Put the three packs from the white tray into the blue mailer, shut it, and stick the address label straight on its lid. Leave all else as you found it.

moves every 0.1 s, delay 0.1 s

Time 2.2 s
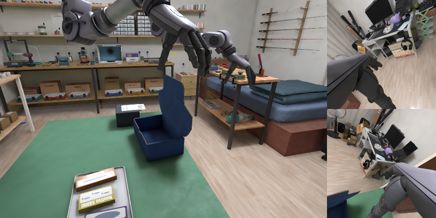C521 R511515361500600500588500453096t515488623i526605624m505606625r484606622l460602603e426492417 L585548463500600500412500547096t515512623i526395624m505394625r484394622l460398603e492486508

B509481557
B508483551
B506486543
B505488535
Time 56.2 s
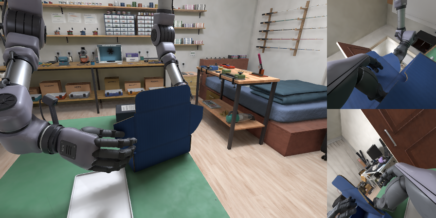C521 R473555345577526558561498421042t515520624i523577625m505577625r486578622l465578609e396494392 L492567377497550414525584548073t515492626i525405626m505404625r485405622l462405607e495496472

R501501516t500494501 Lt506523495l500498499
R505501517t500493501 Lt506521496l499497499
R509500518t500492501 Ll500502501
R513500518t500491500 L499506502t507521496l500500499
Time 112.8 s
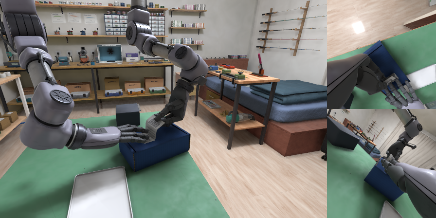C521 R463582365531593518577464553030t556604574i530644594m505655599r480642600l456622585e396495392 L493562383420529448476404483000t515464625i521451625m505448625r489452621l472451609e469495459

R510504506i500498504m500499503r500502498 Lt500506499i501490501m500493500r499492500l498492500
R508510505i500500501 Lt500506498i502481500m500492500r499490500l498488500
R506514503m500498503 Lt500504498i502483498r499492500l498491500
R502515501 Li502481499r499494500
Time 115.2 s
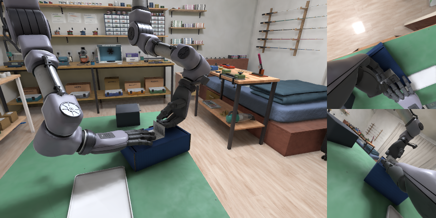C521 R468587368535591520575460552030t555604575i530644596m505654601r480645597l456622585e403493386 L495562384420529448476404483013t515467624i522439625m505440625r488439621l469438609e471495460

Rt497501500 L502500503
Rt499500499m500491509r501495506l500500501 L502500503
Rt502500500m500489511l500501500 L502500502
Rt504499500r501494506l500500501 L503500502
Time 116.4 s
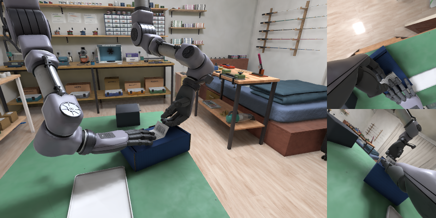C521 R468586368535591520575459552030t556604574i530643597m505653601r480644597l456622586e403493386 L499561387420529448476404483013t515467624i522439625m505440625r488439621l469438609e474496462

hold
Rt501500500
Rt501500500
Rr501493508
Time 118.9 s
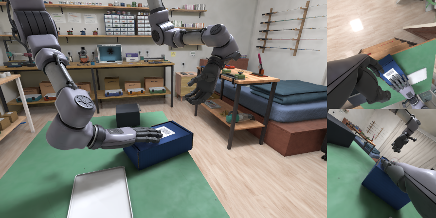C521 R472586371533593519576462553031t556604574i530644596m505654601r480646596l456622586e405493390 L521543401418521447483402488050t515486624i523421625m505421625r486421621l465421609e496493480

Rr500498502
R499505501m500494507
Ri500497503m500493508r500497503
Rr500497504l500500499
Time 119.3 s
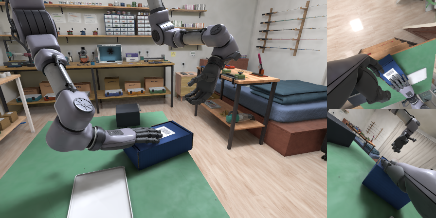C521 R472587371534592519576461552031t556604574i531645595m505655600r480646595l456622585e406493389 L521543401418521447483402488050t515486624i523421625m505421625r486421621l465421609e496493480

Ri500497504m500492509
Rr500496504
Ri500497504l500500501
Rm500492509r500496504l500500501 L501500501
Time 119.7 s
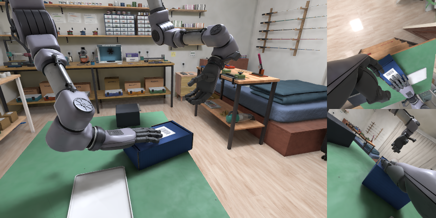C521 R472586371534592519576461552031t556604574i530644596m505655601r480646596l456622585e406493389 L521543401418521447483402488050t515486624i523421625m505421625r486421621l465421609e496493480

Rm500492509
Rm500491509r500496505
Rm500492508
Rm500492508
R499505501i500497503m500491509
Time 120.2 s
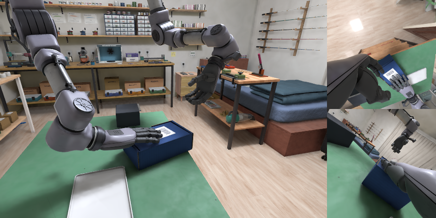C521 R473586371534592519576461552030t556604574i530644596m505654601r480645597l456622586e406493389 L522543401418521447483402488050t515486624i523421625m505421625r486421621l465421609e496493480

R499500501
R499495501i500496503
R502491503m500492508r500497503
R506489505i500501499r500499501
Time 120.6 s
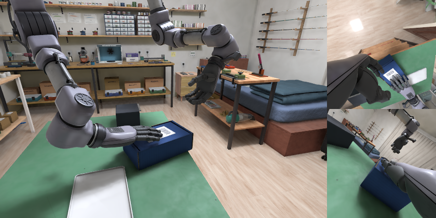C521 R473584371533593519576462553026t556604574i530640599m505650606r480642600l456622586e404493392 L522543402418521447483402488050t515486624i523421625m505421625r486421621l465421609e496493480

R510494507i500503498r500502497
R512501508m500503498r500503497
R509508505i500501499m500507493r500503497
R504513503m500507493
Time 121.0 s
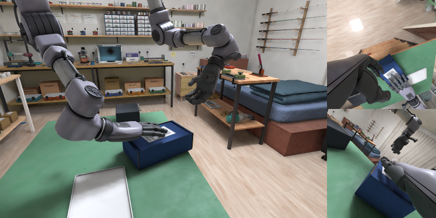C521 R476582374531593518577464553026t556604574i530643597m505646609r480643599l456622586e406494396 L522543402418521447483402488050t515486624i523421625m505421625r486421621l465421609e496493480

R501512501m500504495
R500510500m500501498
R500507500m500499501
Ri500498503m500499502r500497503l500500499
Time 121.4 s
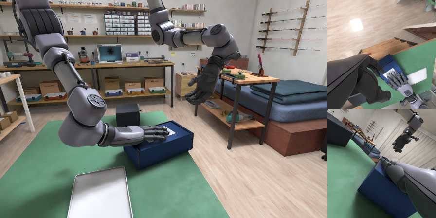C521 R477587375533593519576463553032t556604574i531645594m505656598r480647595l456622585e409492391 L522543401418521447483402488050t515486624i523421625m505421625r486421621l465421609e496493480

R500504501i500497504m500499502
Rm500497504r500496505l500499501
Rr500497504
Rm500496505r500496505l500500501
Ri499496504m500495506r501495505l500499501
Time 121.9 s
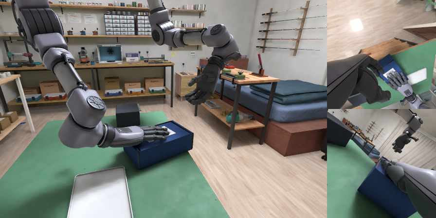C521 R478587375533592519576462553032t556604574i531645594m505656599r480647595l456622585e410492390 L522543401418521447483402488050t515486624i523421625m505421625r486421621l465421609e496493480

R500499501r501495506
R499494500i499495505m500495506
R497489499i499496505m500495505r500496505
R493483496i500498503m500496504
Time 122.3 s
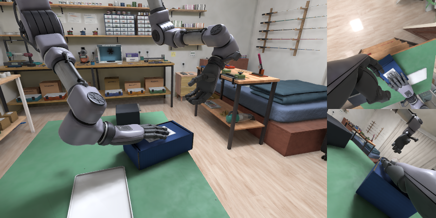C521 R477585375532593519576463553028t556604574i530641598m505652603r480643599l456621586e408493393 L522543402418521447483402488050t515486624i523421625m505421625r486421621l465421609e496493480

R486478491i500502499m500500499r500501499l500501500
R478477486i500503497m500503497r500503497
R469477480r500503496
R465476477i500502497m500502498
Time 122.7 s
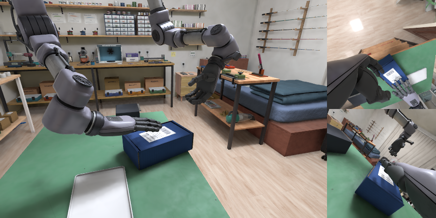C521 R470575370531593518577464553029t556604574i530642598m505652603r480644599l456622585e400495400 L522543402418521447483402488050t515486624i523421625m505421625r486421621l465421609e496493480

R464476477i500502498
R465477478i500502497
R470481482
R477485486
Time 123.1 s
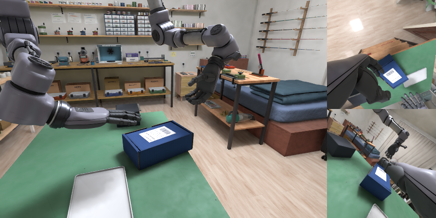C521 R455565361531593518577465553029t556604574i530643597m505653602r480645597l456622586e385496398 L522543402418521447483402488050t515486624i523421625m505421625r486421621l465421609e496493480

R488492492i500499500
R496498497i500500501
hold
hold
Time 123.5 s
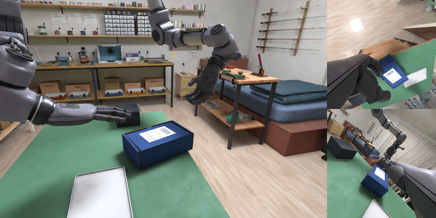C521 R451562358531593518577464553029t556604574i530643597m505653602r480645597l456622586e379496396 L522543402418521447483402488050t515486624i523421625m505421625r486421621l465421609e496493480

R507508504i500501499
R515517508
R523525513
R525529514
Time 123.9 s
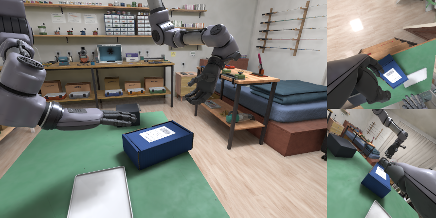C521 R455567360531593518577464553030t556604574i530644596m505653602r480645597l456622586e383496396 L522543402418521447483402488050t515486624i523421625m505421625r486421621l465421609e496493480

R523531513
R518528510
R510524506
R505520503
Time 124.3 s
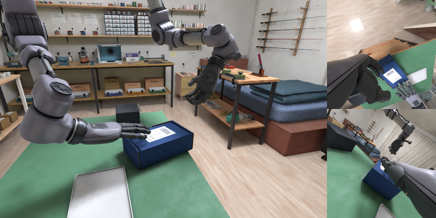C521 R464580365531593518577464553030t556604574i530645596m505653602r480645597l456622586e395495394 L522543402418521447483402488050t515486624i523421625m505421625r486421621l465421609e496493480

R501516501
R500513500
R500510500
R499508500i500499501
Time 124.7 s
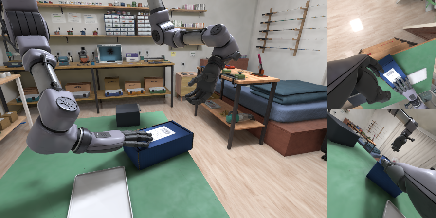C521 R465586366532593518577463553032t556604574i531645595m505655599r480646595l456622585e400494388 L522543402418521447483402488050t515486624i523421625m505421625r486421621l465421609e496493480

R499506500t499500500r500499502l501497503
Ri500499501
Rm500497504r500498503l500498501
Rt500500501i500498502l500500499
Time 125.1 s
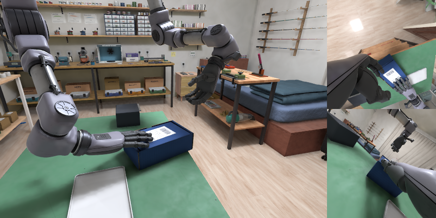C521 R465587366533592519576462553032t555604574i531646594m505656599r480647595l456622586e401493386 L522543402418521447483402488050t515486624i523421625m505421625r486421621l465421609e496493480

Rt499501501i500497503m500496505
Rt500500501i499496504m500495506
Ri499496505m500495506r500497503l500501499
R499501500t499500500i499496504m500494507r500497504l500500501
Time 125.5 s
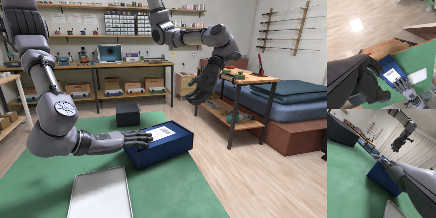C521 R465586366533592519576462553031t556604574i531645595m505656599r480647595l456622585e401493386 L522543402418521447483402488050t515486624i523421625m505421625r486421621l465421609e496493480

R498496500t501500500r500496504
R498489500t499500500i499496504r500496504
R496482498t501500500i499496504r500498502
R492476495i500501500m500499501r500501499
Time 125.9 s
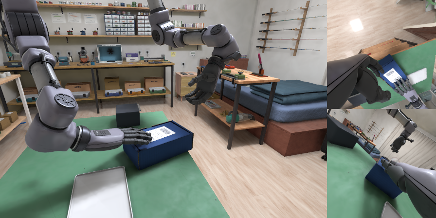C521 R464583365532593518577463553027t555604575i530641599m505650605r480642600l456622585e399494390 L522543402418521447483402488050t515486624i523421625m505421625r486421621l465421609e496493480

R487472492m500503497r500502498
R481469488t499500500i500503497m500503496
R477467485
R479471486
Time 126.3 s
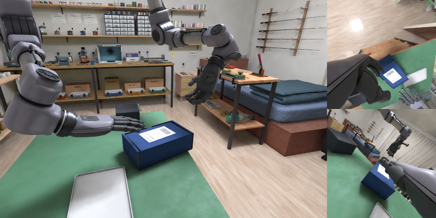C521 R458570361531593518577465553028t556604574i530642598m505652603r480644598l456622586e389496396 L522543402418521447483402488050t515486624i523421625m505421625r486421621l465421609e496493480

R483477490m500501499
R491488495
hold
R500500500
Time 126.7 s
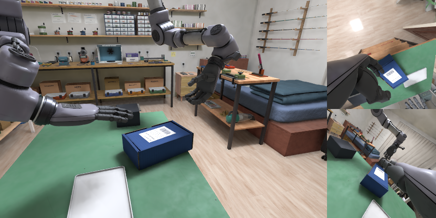C521 R452562358531593518577465553029t555604574i530643597m505653602r480644598l456622586e380496396 L522543402418521447483402488050t515486624i523421625m505421625r486421621l465421609e496493480

hold
hold
hold
hold
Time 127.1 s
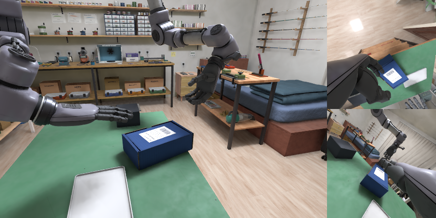C521 R452562358531593518577464553029t555604574i530643597m505653602r480644598l456622586e380496396 L522543402418521447483402488050t515486624i523421625m505421625r486421621l465421609e496493480

hold
hold
hold
hold
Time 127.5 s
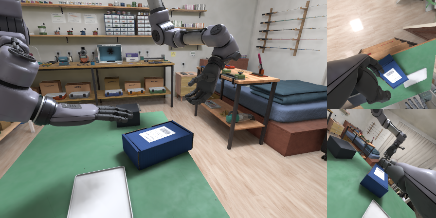C521 R452562358531593518577464553029t555604574i530643597m505653602r480644598l456622586e380496396 L522543402418521447483402488050t515486624i523421625m505421625r486421621l465421609e496493480

done
